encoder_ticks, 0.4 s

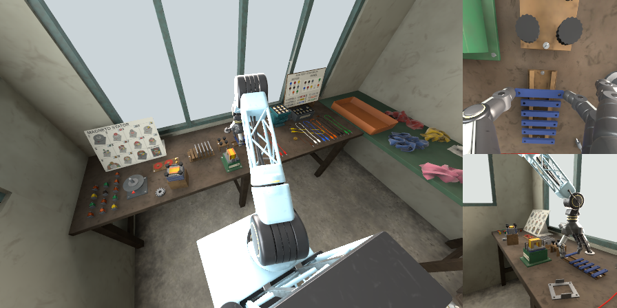R joints 16 59 -4 78 4 43 -18, 815 -250 52, 0 0 -100, 100 -5 0, 91, tips 0 -60 176, 30 109 169, 0 54 178, -30 108 170. Torso joints 557. Camera 11 171 925, 59 -27 -76, -42 -91 0
2230,2719,2006,2937,2099,2538,1839,91,0,-60,176,30,109,169,0,54,178,-30,108,170,557

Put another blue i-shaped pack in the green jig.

2208,2621,2002,3024,2097,2551,1861,76,0,-48,176,30,100,174,0,39,177,-30,99,175,557
